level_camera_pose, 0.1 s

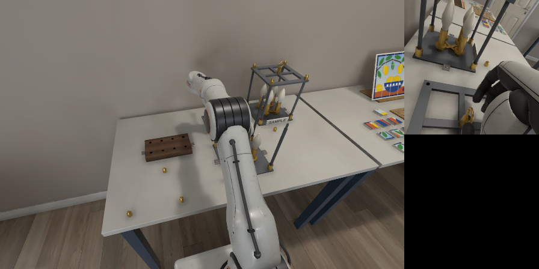R 130 620 799, 8 98 20, 99 -6 -11, 27, tips 23 33 155, 23 100 156, 9 62 105, -14 57 94, -31 56 84. Base. Head -14 43. Camera 1496, 0 68 73, 100 0 0
R533655450508598520599494489027t500500500i500500500m500500500r500500500l500500500 B500500500 E500500

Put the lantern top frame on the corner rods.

R532662450508598520599494489027i500499500r500499499l501500500
